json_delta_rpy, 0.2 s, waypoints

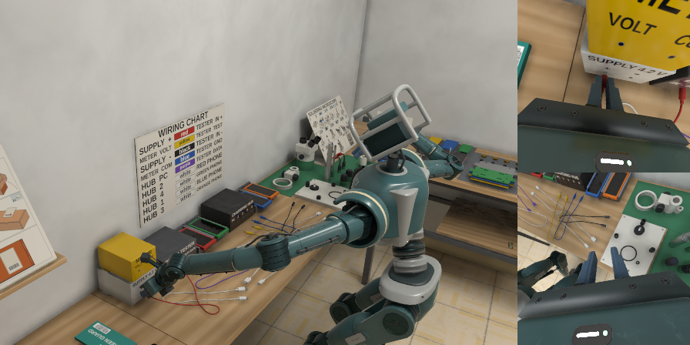R 291 -390 259, 54 39 -74, 59 -81 -1, 26. L 577 596 43, 65 -1 -76, -1 -100 0, 9. Base. Camera -372 1526 1087, 46 -78 -43, -85 -53 4

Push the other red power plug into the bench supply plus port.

{"right": {"position": {"x": 0.4, "y": 0.0, "z": -0.1}}, "left": {"position": {"x": 8.4, "y": -0.5, "z": 0.9}, "rotation": {"roll": 0.1, "pitch": -0.5, "yaw": 0.1}, "grip": 0.00}}
